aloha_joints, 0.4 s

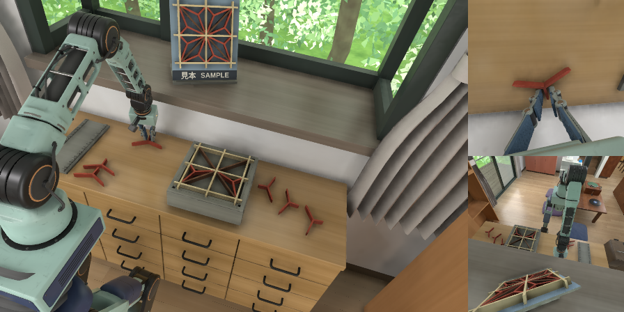R joints -3 61 2 88 3 15 -13, 644 58 30, 27 7 -96, -22 98 0, 18. Torso joints 285. Base. Camera -269 -451 934, 71 11 -69, 26 -96 12
[-0.046, 1.070, 0.038, 1.537, 0.061, 0.261, -0.219, 0.13, 0.285, 0.000, 0.000, 0.000]

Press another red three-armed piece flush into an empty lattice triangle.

[-0.046, 1.070, 0.038, 1.538, 0.061, 0.259, -0.218, 0.01, 0.285, 0.000, 0.000, 0.000]
